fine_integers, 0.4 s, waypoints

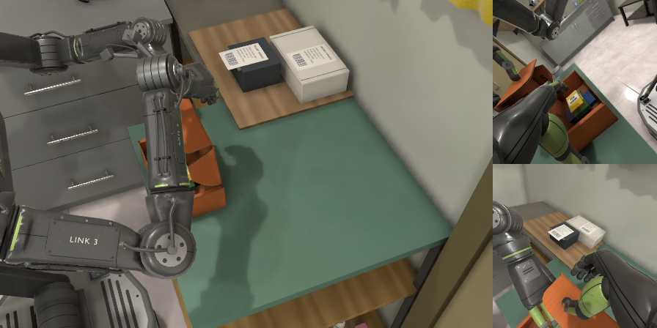R 464 60 972, -14 35 -93, 93 37 0, 42, tips 15 18 124, 21 75 125, 4 76 125, -12 76 122, -28 78 109. L 409 110 845, -2 -22 -98, 12 97 -22, 96, tips 14 34 109, 21 -127 110, 3 -127 111, -12 -127 107, -33 -132 71. Base. Camera 295 -752 1728, 22 60 -77, 93 -37 -1
46357,6040,97207,-15752,-23168,-3048,4200,1500,1835,12391,2095,7511,12521,428,7560,12545,-1220,7615,12155,-2757,7836,10944,40949,11043,84480,-1884,-31097,3420,9600,1434,3370,10931,2116,-12692,10954,346,-12696,11125,-1242,-12747,10726,-3328,-13226,7115,0,0,0

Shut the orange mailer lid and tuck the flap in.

46357,6040,97007,-15767,-23184,-3062,4284,1293,1723,12440,2091,7500,12530,431,7525,12553,-1223,7599,12152,-2707,7895,10952,40770,16056,86080,-586,-30861,4996,9600,1530,3340,10864,2108,-12695,10949,353,-12698,11119,-1236,-12764,10715,-1946,-12859,7554,2,37,0
